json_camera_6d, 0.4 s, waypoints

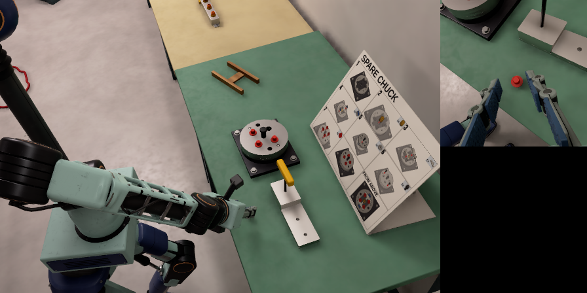R 59 164 1116, 37 9 92, 88 27 -38, 44. Base. Camera 1015, -12 -66 -75
{"arm": {"position": [0.059, 0.164, 1.116], "rotation": [0.288, -0.957, -0.020, 0.882, 0.274, -0.383], "gripper": 0.044}, "base": [0.000, 0.000, 0.000]}

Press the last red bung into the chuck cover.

{"arm": {"position": [0.073, 0.167, 1.144], "rotation": [0.290, -0.957, -0.019, 0.882, 0.274, -0.384], "gripper": 0.030}, "base": [0.000, 0.000, 0.000]}
